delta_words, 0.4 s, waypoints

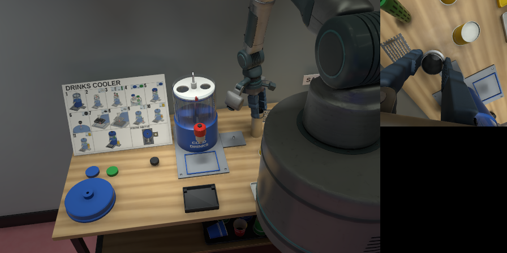R 219 807 1024, 13 99 -11, -62 0 -78, 45. Base. Camera 936, -4 64 77, 100 6 0

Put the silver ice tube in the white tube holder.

R left 26 up 129 away 18 tipaway 2 ccw 6 close 10 B500500500
